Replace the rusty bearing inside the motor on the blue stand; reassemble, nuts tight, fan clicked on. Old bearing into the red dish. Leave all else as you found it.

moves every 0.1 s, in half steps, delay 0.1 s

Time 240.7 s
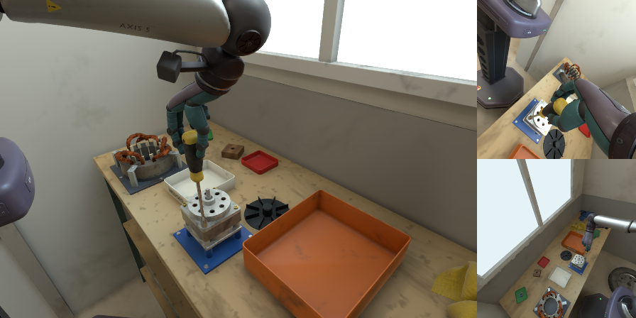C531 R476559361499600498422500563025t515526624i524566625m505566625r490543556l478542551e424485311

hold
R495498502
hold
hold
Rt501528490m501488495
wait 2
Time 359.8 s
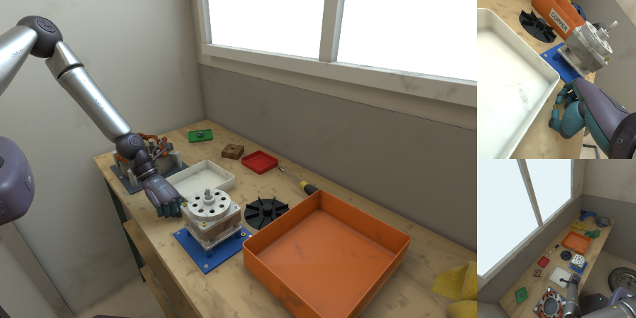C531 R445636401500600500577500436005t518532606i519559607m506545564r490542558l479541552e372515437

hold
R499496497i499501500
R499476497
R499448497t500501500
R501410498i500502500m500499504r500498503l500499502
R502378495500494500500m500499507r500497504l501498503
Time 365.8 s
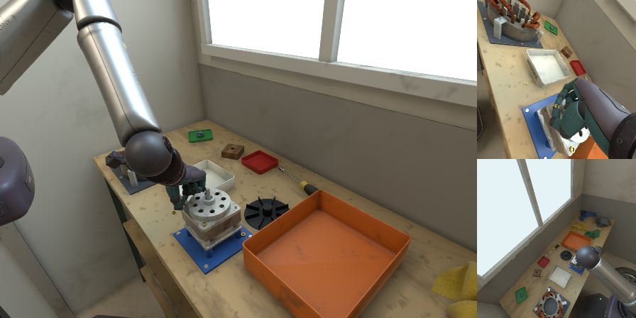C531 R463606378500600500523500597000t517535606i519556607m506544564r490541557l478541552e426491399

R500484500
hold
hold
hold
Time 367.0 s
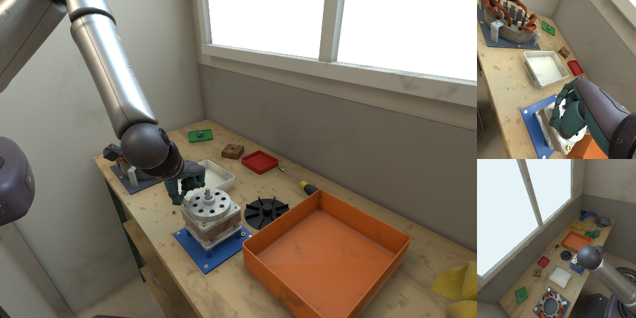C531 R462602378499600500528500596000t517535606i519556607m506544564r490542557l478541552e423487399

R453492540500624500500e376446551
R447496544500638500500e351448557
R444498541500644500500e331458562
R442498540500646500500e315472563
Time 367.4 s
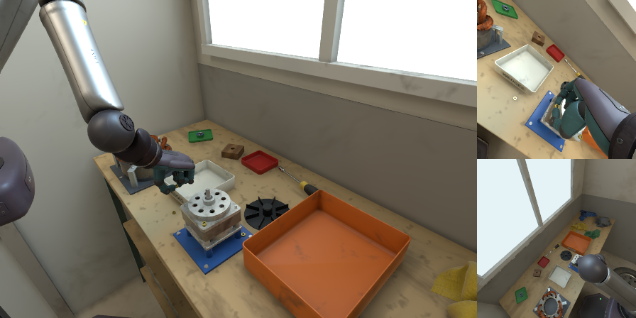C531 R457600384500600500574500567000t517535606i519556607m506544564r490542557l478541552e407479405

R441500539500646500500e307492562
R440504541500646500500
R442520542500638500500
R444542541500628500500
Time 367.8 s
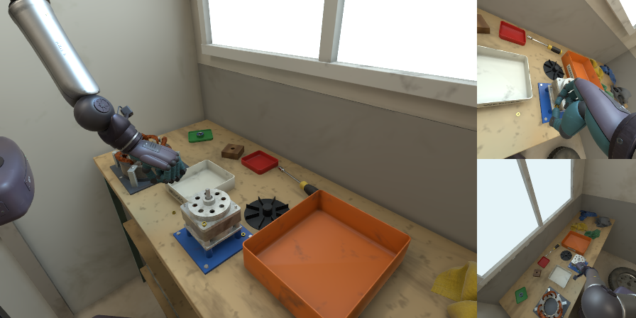C531 R450599390500600500600500498000t517535606i519556607m506544564r490542557l478541552e380476415

R456566535500600500500
R469584525500570500500
R483588514499540502500
R492586503
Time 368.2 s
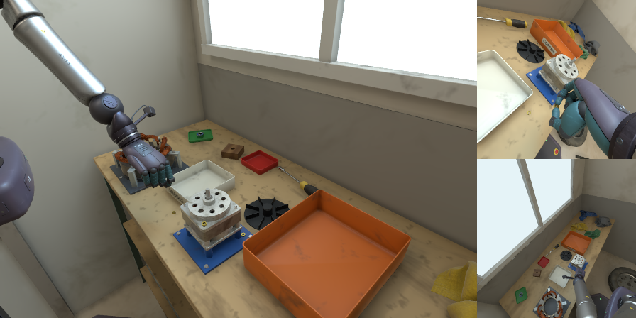C531 R443607396501600500582500443000t517535606i519556607m506544564r490542557l478541552e365487425

R496580498
R499578497
R499576497
R499574497
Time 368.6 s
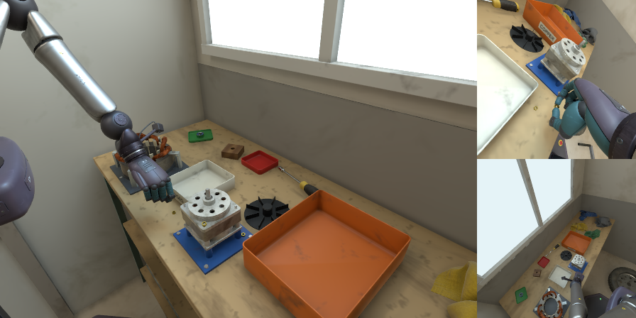C531 R442620397500600500577500436000t517535606i519556607m506544564r490542557l478541552e368499432

R499568497
R499560497
R499548497
R499538497t501503499r500501500
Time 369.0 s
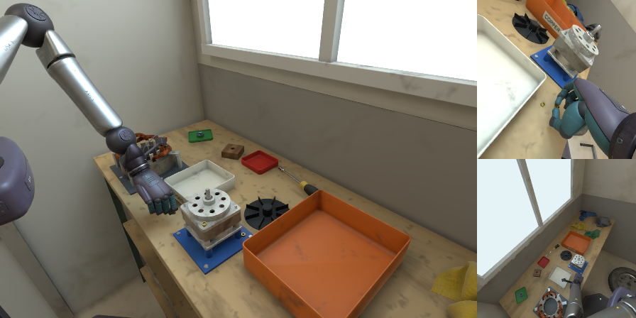C531 R442631397500600499577500436000t517535606i519556607m506544564r490542557l478541552e371509436

R499524497
hold
hold
hold
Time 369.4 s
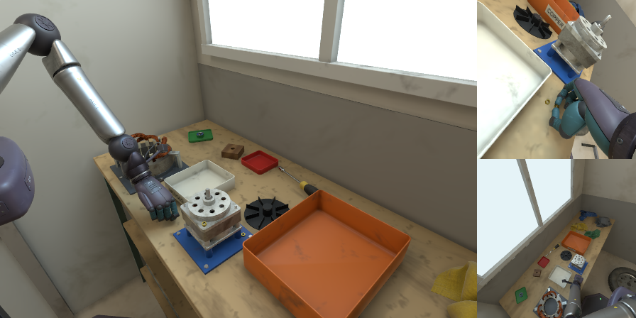C531 R442636397500600500577500436000t518535606i519556607m506544564r490542557l478541552e372514437

hold
Ri500497499
Rt500501500i500499500
Rt500499500i500501500
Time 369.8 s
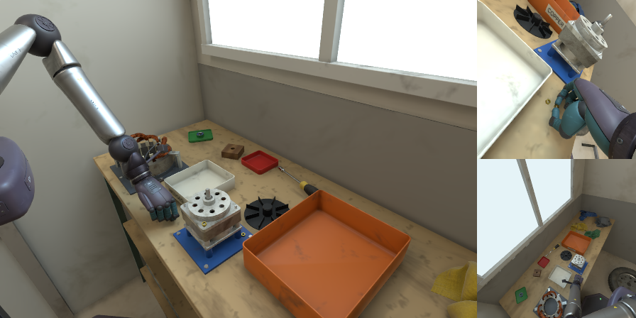C531 R442636397500600500577500436000t518535606i519556608m506544564r490542557l478541552e372514437

Rt500497500i500503500
Rt500496500i500503500
Rt500497500
Rt499500500i500503500m500499504r500499502l500500502
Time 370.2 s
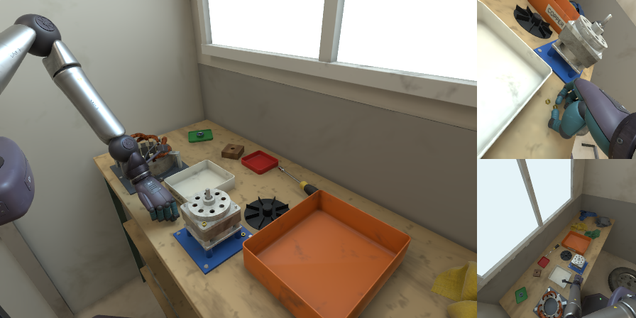C531 R442636397500600500577500436006t518531606i519559608m506544564r490542557l478541552e372514437

Rt500501500m500500506r500497503l500500503
R501494498i499502500m500500506r500497504l500500503
R501472498m500500505r500498503l501498505
R501440498m500500504l501498503
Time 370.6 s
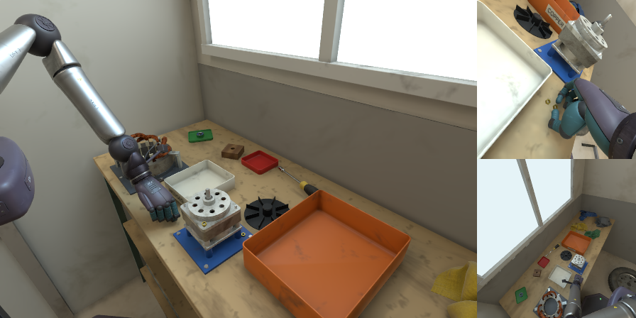C531 R442636397500600500577500436006t518532606i518561608m506544570r490539561l478541555e372514437

R501398498r500500502l501499503
R502364496r500500502e469370447
R507342490500498500500m500500501l500500502
R515336476500492500500r500500502
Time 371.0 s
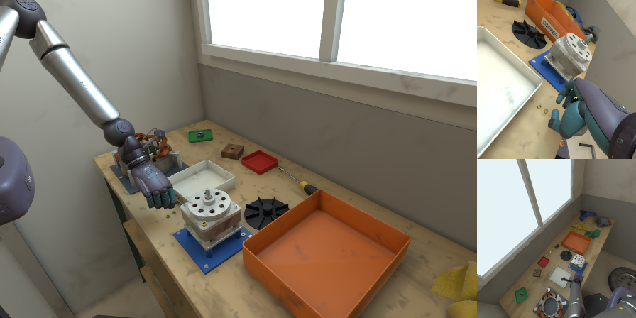C531 R442621397500600500577500436006t518532606i518562608m507544573r490539564l479539559e369502433

R541354448500480500500r500501501
R567384421500466500500r500501501
R592424395500454500500r500501501
R608458378500448500500
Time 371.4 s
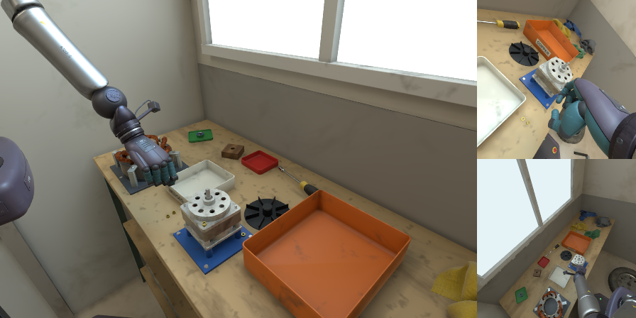C531 R448600390500600500584500445006t518532606i518562608m507544574r491540565l479539560e369481421

R613482371501444498500
R615494372501444498500e682468385
R607502380501446498500e668484381
R596512390501452498500e650500388
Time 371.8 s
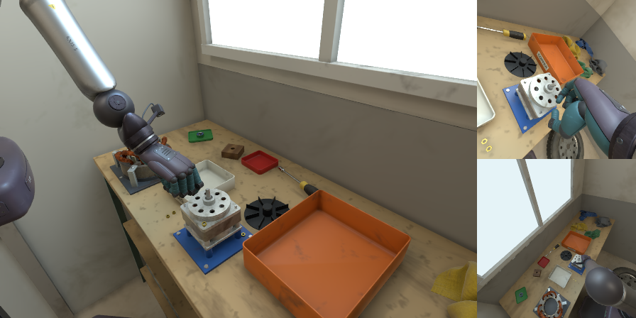C531 R466596372499600500596500471006t518532606i518562608m507544574r491540566l479539560e394472406

R568530419501464498500e619524427
R538544449e587542474
R515540476e554542503
Re527530512
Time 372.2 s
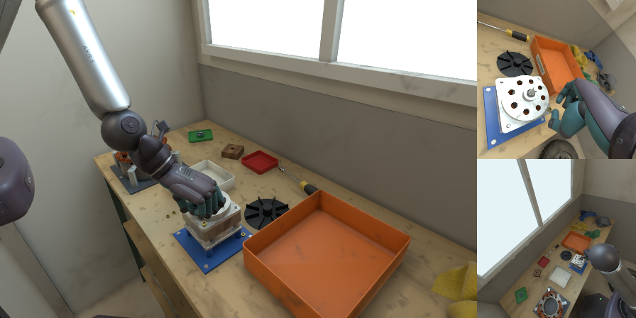C531 R476601360500600500599500489006t518532606i518562608m507544574r491540566l479539560e414474393

hold
hold
hold
hold
R498506499502508501500
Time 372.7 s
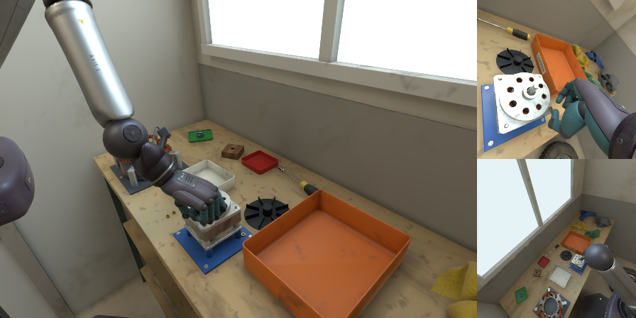C531 R476603360500600500600500490006t518532606i518562608m507544574r491540566l479539560e417477394

R496510498502518501500
R496516498502524501500
R496518498500528500500
R496518498500528500500
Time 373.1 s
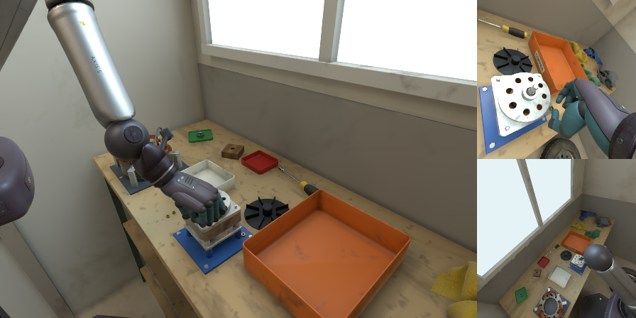C531 R476604360500600501599500484006t518532606i518562608m507544574r491540566l479539560e417478396

R496520498500526500500
R496522498500520500500
R498522499
hold
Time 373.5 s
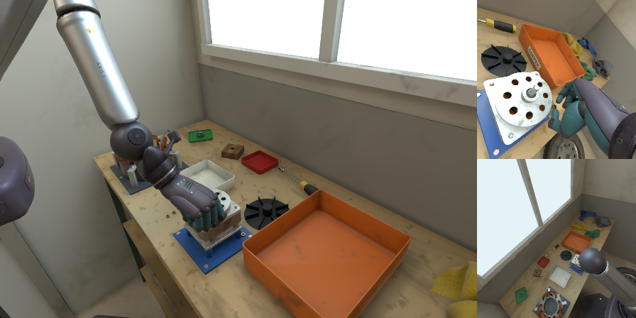C531 R476607360500600501596500470006t518532606i518562608m507544574r491540566l479539560e417482400

hold
hold
hold
R499500497
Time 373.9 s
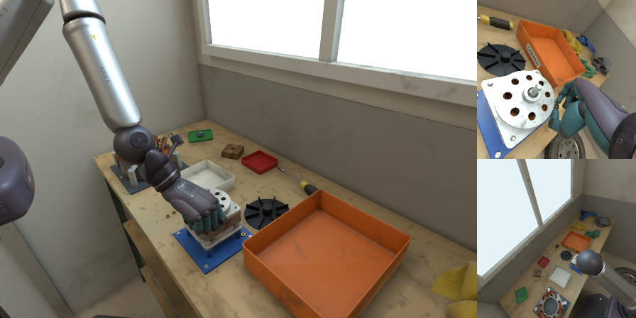C531 R476609360500600500595500468006t518532606i518562608m507544574r491540566l479539560e417484402

hold
Rt500505500i501495500
hold
Ri501495500
Rt500497500
Rt500499499i500498499l500500499
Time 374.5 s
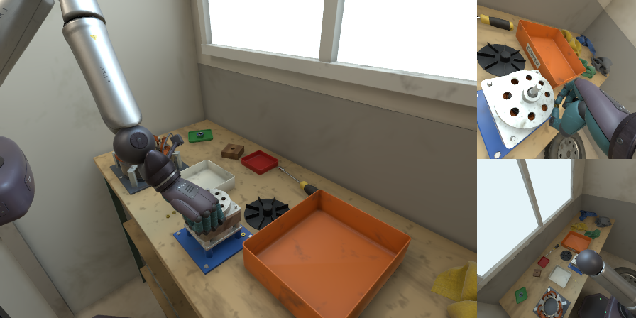C531 R476609360500600500595500468001t518535606i519558608m507544574r491540566l479539560e418484402

Rt500502498i500497498m500500497r500500497l500500497
Rl501500497
Rt500503499i500497498m500500497
Ri500496499m500500497r500500497l501501498
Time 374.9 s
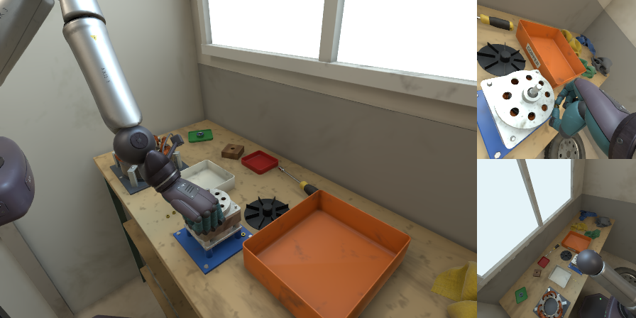C531 R476609360500600500595500468000t518535605i519556607m507544572r491540564l479539557e418485402

Rm500500497l500500498
Rt500503499m500500497r499500497l500500498
Ri501497498m500500497r499500497l500500498
Rm500500497l500501498
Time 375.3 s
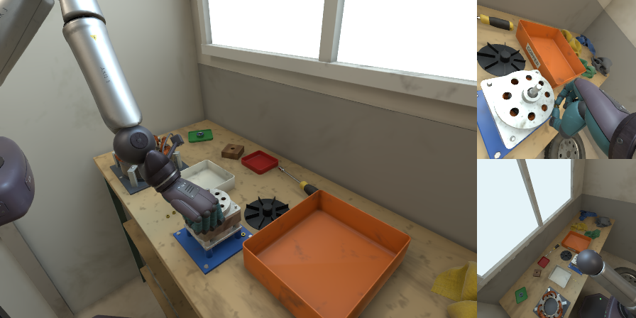C531 R476609360500600500595500468000t518535606i519556608m507544568r490540561l479540555e418484402

R498498499
R498496499m500501498r500501499l500501499
R498494499
R498490499
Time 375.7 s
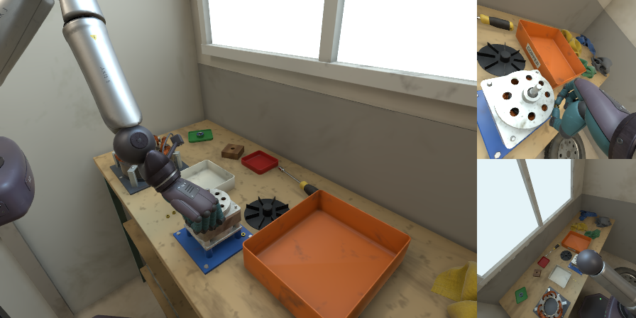C531 R476609360500600500595500468000t517535606i519556607m507544565r490540558l478541553e418484402

R498486499t501503499r500502499
R499480497
R499476497
R499474497
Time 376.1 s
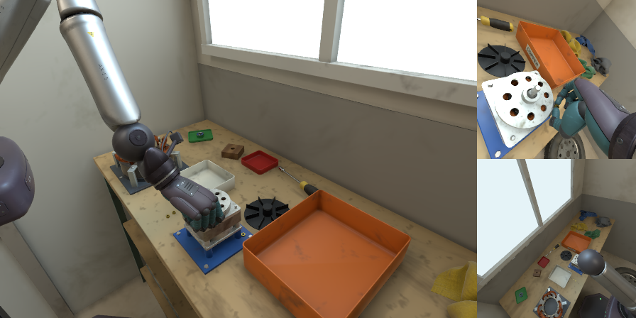C531 R476608360500600500595500468001t518535606i519556607m507545565r490542557l478541553e417483401

R499478497
R500482500
R499488497
hold
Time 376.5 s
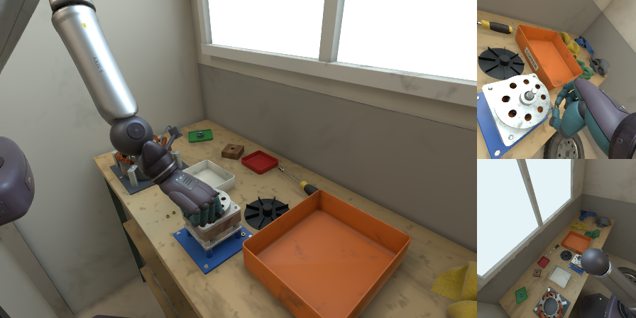C531 R476604360500600500595500468001t518535606i519556607m507545565r490542557l478541553e415479399

hold
hold
hold
R487486509500504500500
R472474523500508500500
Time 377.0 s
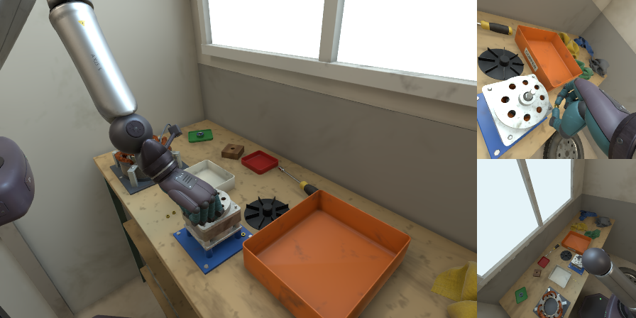C531 R476603360500600500595500468001t518535606i519556607m507545565r490542557l478541553e414478399

R442472550500516500500
R412480577500524500500
R389490599500530500500
R377498607500534500500
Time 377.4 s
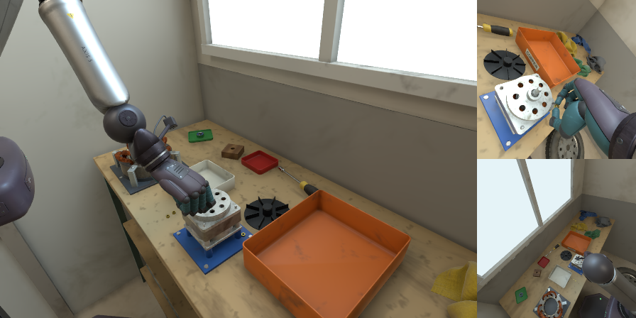C531 R470600365500600501593500462001t518535606i519556607m507545565r490542557l478541553e405476404

R374504608500536500500
R378512605500534500500
R392530592500530500500e356544555
R411550576500524500500
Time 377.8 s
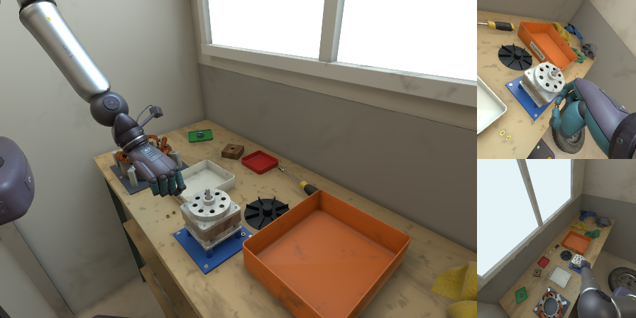C531 R452600382500600500584500446001t518535606i519556607m507545565r490542557l478541553e378479418

R436570554500518500500
R458580534
R476582518501506503500
R489580506
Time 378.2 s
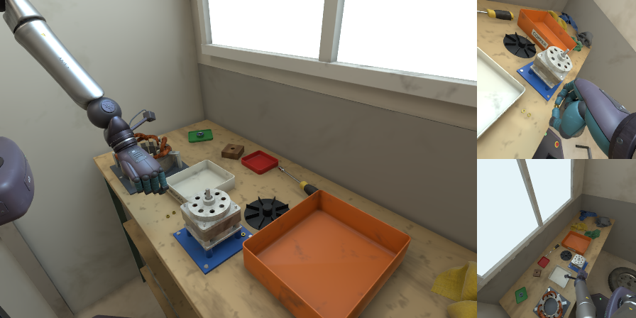C531 R440609392501600500578499437001t518535606i519556607m507545565r490542557l478541553e365489426

R496576500
R496574498
R498572499500500500500
R499570497
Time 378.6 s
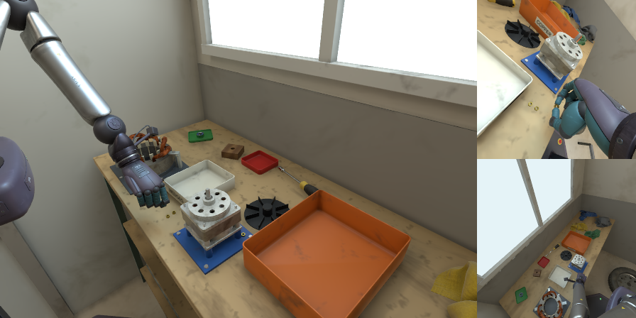C531 R439621393500600500577500436001t518535606i519556607m507545565r490542557l478541553e368499432

R499566497
R499558497
R499546497
R500536496
